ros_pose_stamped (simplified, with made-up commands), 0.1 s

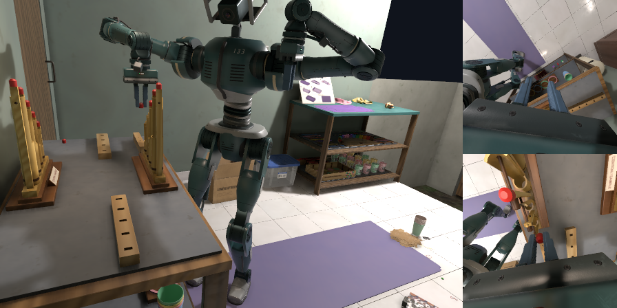R 401 -180 249, 0 -1 -100, 75 -66 0, 15. L 316 315 364, -1 0 -100, 100 2 -1, 31. Base. Camera 1231 541 456, -87 -37 -33, -42 90 8
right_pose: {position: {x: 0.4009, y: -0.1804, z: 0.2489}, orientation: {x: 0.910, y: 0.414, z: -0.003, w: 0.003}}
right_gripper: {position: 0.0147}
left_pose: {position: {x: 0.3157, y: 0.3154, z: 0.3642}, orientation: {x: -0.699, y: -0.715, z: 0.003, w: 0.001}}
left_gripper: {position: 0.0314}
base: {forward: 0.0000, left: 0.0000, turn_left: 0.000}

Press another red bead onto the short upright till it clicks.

right_pose: {position: {x: 0.3999, y: -0.1547, z: 0.2510}, orientation: {x: 0.910, y: 0.414, z: -0.002, w: 0.001}}
right_gripper: {position: 0.0000}
left_pose: {position: {x: 0.3157, y: 0.3153, z: 0.3647}, orientation: {x: -0.699, y: -0.715, z: 0.003, w: 0.000}}
base: {forward: 0.0001, left: 0.0002, turn_left: 0.000}
